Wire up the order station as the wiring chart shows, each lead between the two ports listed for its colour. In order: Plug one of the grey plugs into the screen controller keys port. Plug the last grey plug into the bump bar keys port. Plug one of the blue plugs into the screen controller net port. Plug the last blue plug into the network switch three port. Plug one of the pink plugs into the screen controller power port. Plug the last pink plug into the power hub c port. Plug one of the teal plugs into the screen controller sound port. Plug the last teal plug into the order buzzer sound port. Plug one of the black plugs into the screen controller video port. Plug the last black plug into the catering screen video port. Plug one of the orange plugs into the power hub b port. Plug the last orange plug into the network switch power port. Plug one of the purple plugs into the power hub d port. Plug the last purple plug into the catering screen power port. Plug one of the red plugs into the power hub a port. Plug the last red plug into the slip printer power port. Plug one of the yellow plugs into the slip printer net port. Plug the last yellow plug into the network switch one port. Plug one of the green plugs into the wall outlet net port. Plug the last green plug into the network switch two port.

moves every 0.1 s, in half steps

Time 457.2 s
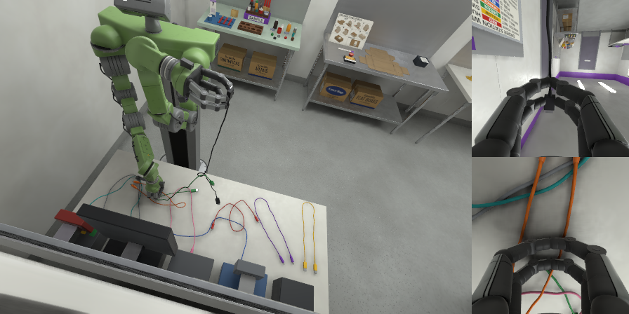C554 R434781383500600500520500598000t518496631i518505631m482505631r482496631e401719453 L510591365589513457543500590000t519504646i518495646m482485645r482514646e459658408

L503434494496500496500
L502438496496500496500
L502442498498500496500
L502444500498500496500
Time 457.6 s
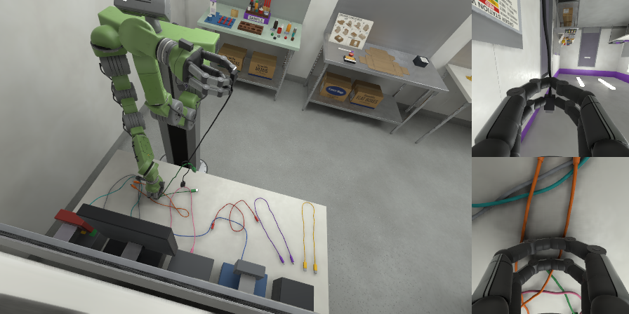C554 R434781383500600500520500598000t518496631i518505631m482505631r482496631e401719453 L510578363590510458543500590000t519504646i518495646m482485645r482514646e459646407

L502444500
L502444498496502496500
L502444498
L502444498498502496500
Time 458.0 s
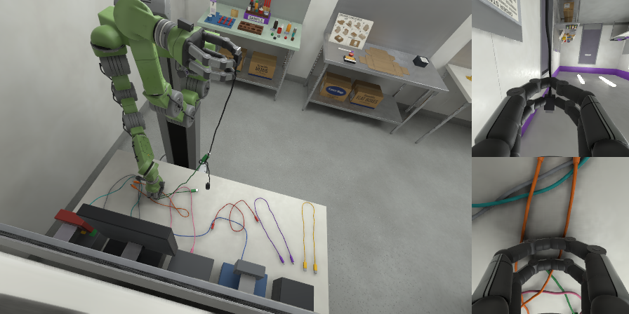C554 R434781383500600500520500598000t518496631i518505631m482505631r482496631e401719453 L511566362590508457543501590000t519504646i518495646m482485645r482514646e460636407

R498502504 L502444500498500496500
L502444500498500496500
L502446498
Re500502498 L502448498498502496500e508450519
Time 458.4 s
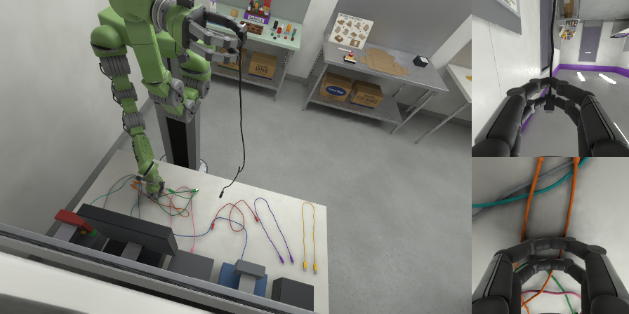C554 R434781383500600500520500598000t518496631i518505631m482505631r482496631e401719453 L512555361590506458543500590000t519504646i518495646m482485645r482514646e461624409

L500450500
L500462502
L500474502498500498500
hold
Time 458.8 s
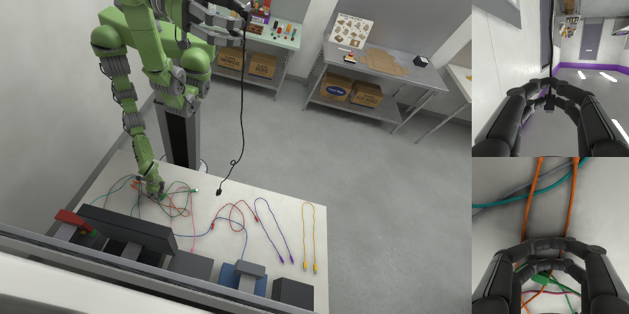C554 R434781383500600500520500598000t518496631i518505631m482505631r482496631e401719453 L512547361590505457543500590000t519504646i518495646m482485645r482514646e463616412

hold
hold
hold
hold
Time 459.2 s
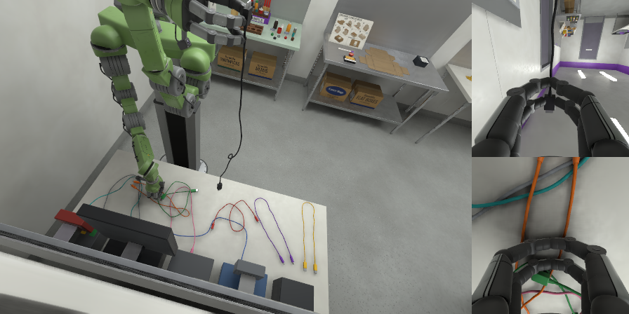C554 R434781383500600500520500598000t518496631i518505631m482505631r482496631e401719453 L512546360590504457543500590000t519504646i518495646m482485645r482514646e463616412

L498498504
hold
hold
hold
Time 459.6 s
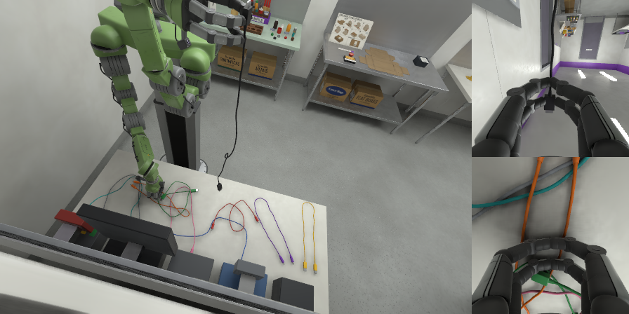C554 R434781383500600500520500598000t518496631i518505631m482505631r482496631e401719453 L512546360590504457543500590000t519504646i518495646m482485645r482514646e463616412

hold
hold
hold
hold
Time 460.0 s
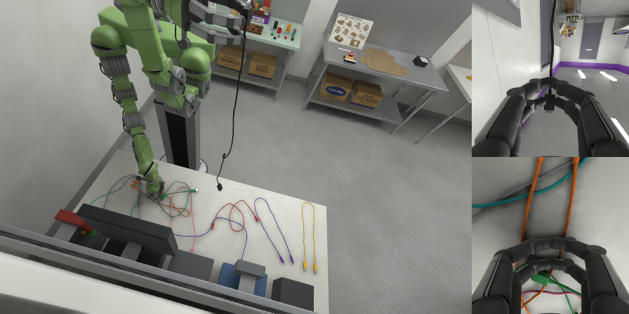C554 R434781383500600500520500598000t518496631i518505631m482505631r482496631e401719453 L512546360590504457543500590000t519504646i518495646m482485645r482514646e463616412

hold
hold
hold
hold
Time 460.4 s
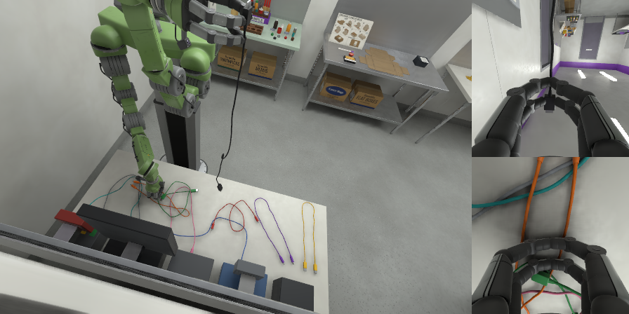C554 R434781383500600500520500598000t518496631i518505631m482505631r482496631e401719453 L512546360590504457543500590000t519504646i518495646m482485645r482514646e463616412

hold
hold
hold
hold
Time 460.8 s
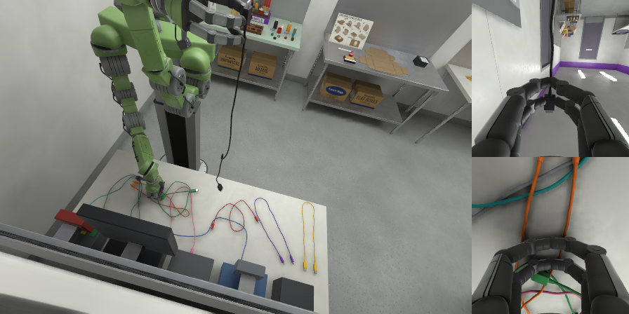C554 R434781383500600500520500598000t518496631i518505631m482505631r482496631e401719453 L512546360590504457543500590000t519504646i518495646m482485645r482514646e463616412

hold
hold
hold
hold
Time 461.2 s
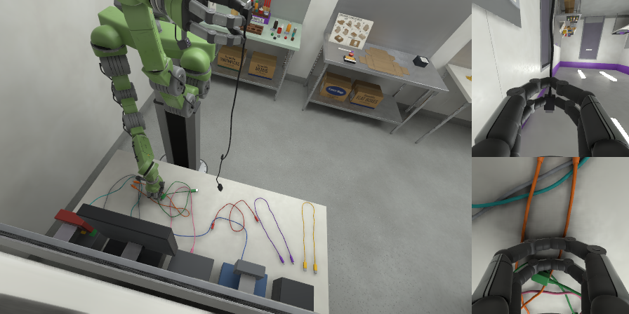C554 R434781383500600500520500598000t518496631i518505631m482505631r482496631e401719453 L512546360590504457543500590000t519504646i518495646m482485645r482514646e463616412

hold
hold
hold
hold
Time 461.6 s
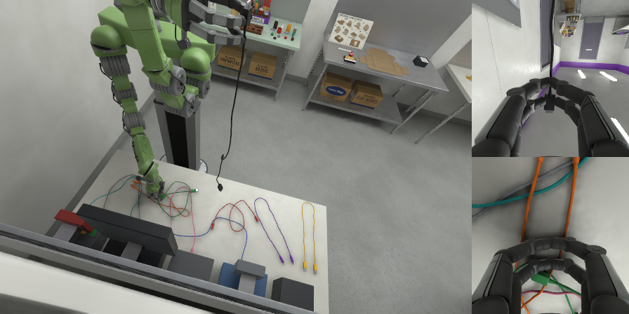C554 R434781383500600500520500598000t518496631i518505631m482505631r482496631e401719453 L512546360590504457543500590000t519504646i518495647m482485645r482514646e463616412

hold
hold
hold
hold
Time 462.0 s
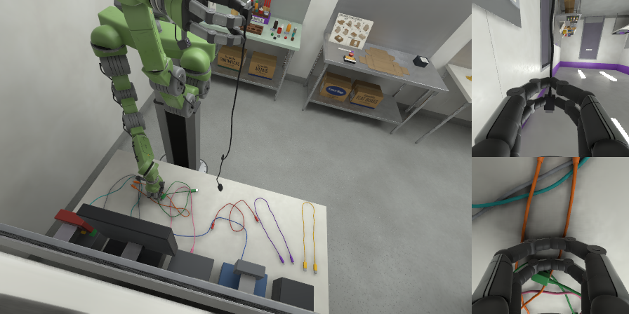C554 R434781383500600500520500598000t518496631i518505631m482505631r482496631e401719453 L512546360590504457543500590000t519504646i518495647m482485645r482514646e463616412

hold
hold
hold
hold
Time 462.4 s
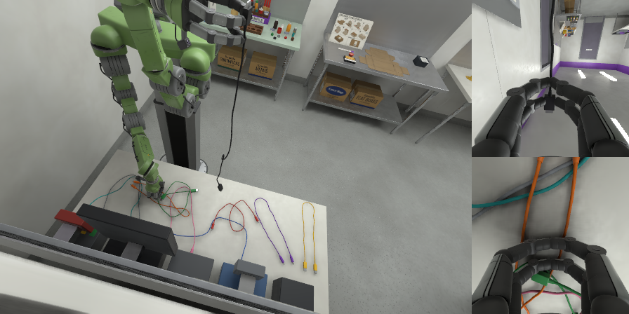C554 R434781383500600500520500598000t518496631i518505631m482505631r482496631e401719453 L512546360590504457543500590000t519504646i518495647m482485645r482514646e463616412

hold
hold
hold
hold
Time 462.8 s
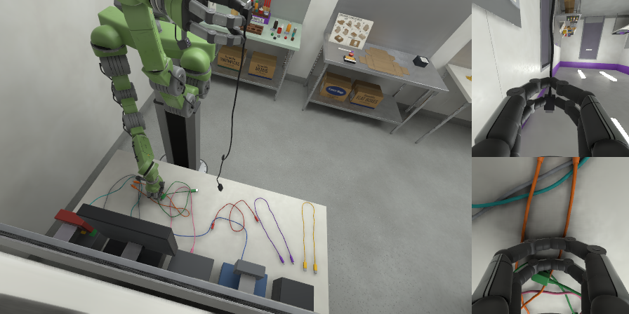C554 R434781383500600500520500598000t518496631i518505631m482505631r482496631e401719453 L512546360590504457543500590000t519504646i518495647m482485645r482514646e463616412

hold
hold
hold
hold
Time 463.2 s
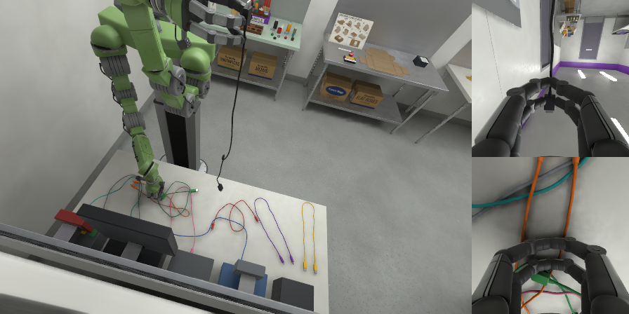C554 R434781383500600500520500598000t518496631i518505631m482505631r482496631e401719453 L512546360590504457543500590000t519504646i518495647m482485645r482514646e463616412

hold
hold
hold
hold
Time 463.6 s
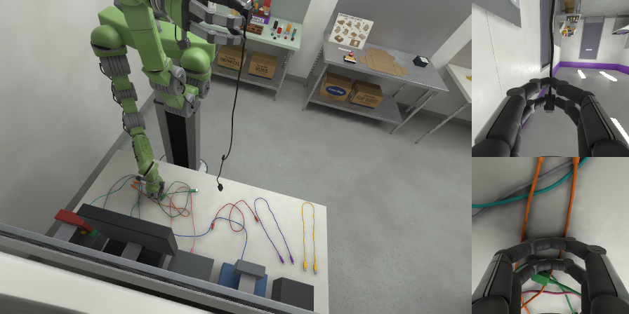C554 R434781383500600500520500598000t518496631i518505631m482505631r482496631e401719453 L512546360590504457543500590000t519504646i518495647m482485645r482514646e463616412

hold
hold
hold
hold
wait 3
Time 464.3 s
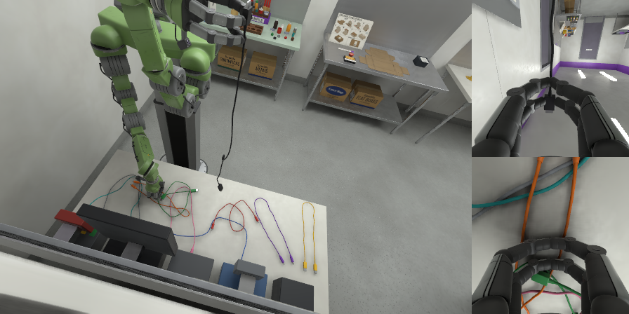C554 R434781383500600500520500598000t518496631i518505631m482505631r482496631e401719453 L512546360590504457543500590000t519504646i518495647m482485645r482514646e463616412

hold
hold
hold
hold
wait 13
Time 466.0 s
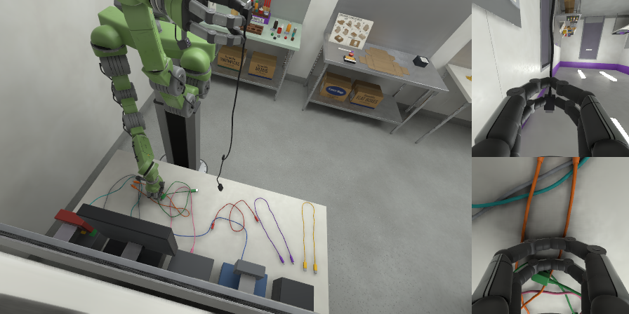C554 R434781383500600500520500598000t518496631i518505631m482505631r482496631e401719453 L512546360590504457543500590000t519504646i518495647m482485645r482514646e463616412

hold
hold
hold
hold
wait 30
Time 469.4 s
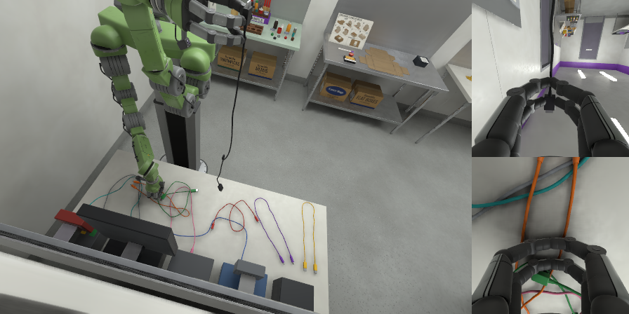C554 R434781383500600500520500598000t518496631i518505631m482505631r482496631e401719453 L512546360590504457543500590000t519504646i518495647m482485645r482514646e463616412

hold
hold
hold
hold
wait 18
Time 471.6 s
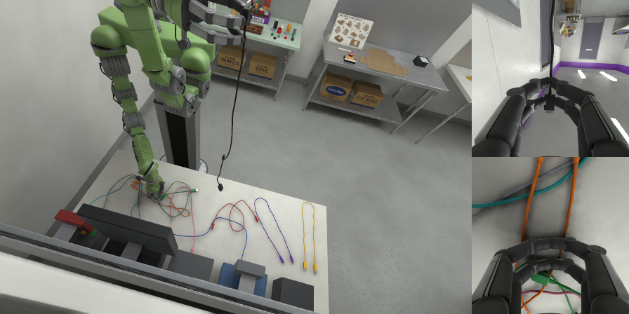C554 R434781383500600500520500598000t518496631i518505631m482505631r482496631e401719453 L512546360590504457543500590000t519504646i518495647m482485645r482514646e463616412

hold
hold
hold
hold
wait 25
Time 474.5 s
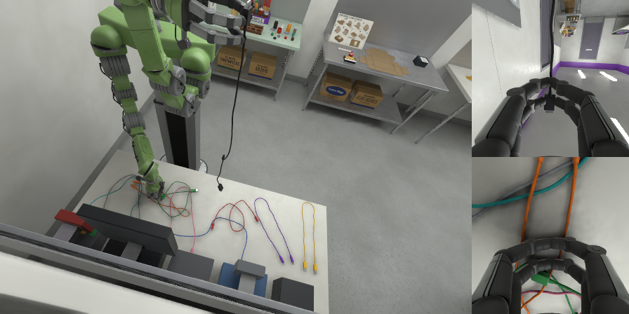C554 R434781383500600500520500598000t518496631i518505631m482505631r482496631e401719453 L512546360590504457543500590000t519504646i518495647m482485645r482514646e463616412

hold
hold
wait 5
R498496504 L493506505500502500500
R498486504 L487518509
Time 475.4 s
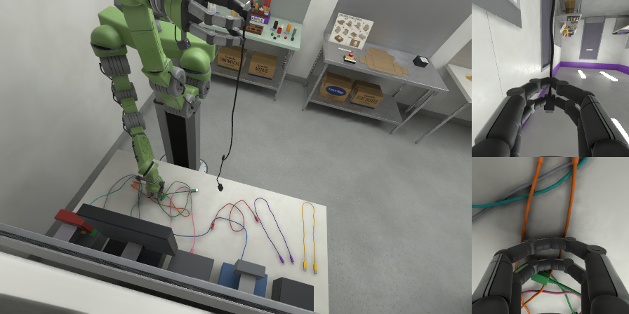C554 R434780383500600500520500598000t518496631i518505631m482505631r482496631e401719453 L512547361590504456544500590000t519504646i518495647m482485645r482514646e462617412

R500470502 L479534512500506500500
R498454502500502500500 L472548515500508502500
R491444507500508500500 L468558517500508502500
R482440514500518500500 L466562516502508502500
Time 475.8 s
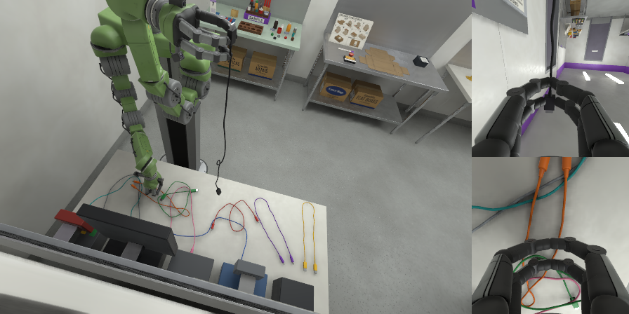C554 R433771384500600500524500597000t518496631i518505631m482505631r482496631e401717454 L506558362587504451549500587000t519504646i518495647m482485645r482514646e458628411

R463444526500540498500 L466564516502508502500
R443448538500564496500t501506495i500489493m500489493r500510493 L466564516502508502500
R435450545498574496500t501505496i500492494m500491494r500508494 L464564516502508502500
R431450545498578498500t500505495r500507493 L464564516502508504500
